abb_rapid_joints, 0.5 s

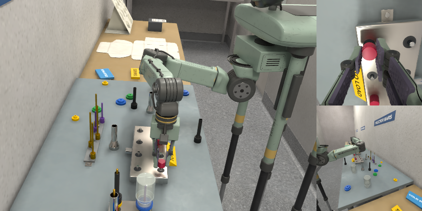R joints 16 101 -79 102 104 -98 -163, 617 291 66, 0 0 -100, 95 -32 0, 22. Torso joints 606. Base. Camera 883 1099 715, -25 -85 -47, -97 24 7
MoveAbsJ [15.9,101.4,-78.9,102.3,103.8,-98.2,-162.8], vmax, fine, tool0;
g_MoveTo 21.8;
Set_torso [606.4];
Set_base [0.0,0.0,0.0];

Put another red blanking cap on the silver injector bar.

MoveAbsJ [16.2,100.5,-80.1,103.2,102.5,-97.2,-167.4], vmax, fine, tool0;
g_MoveTo 0.0;
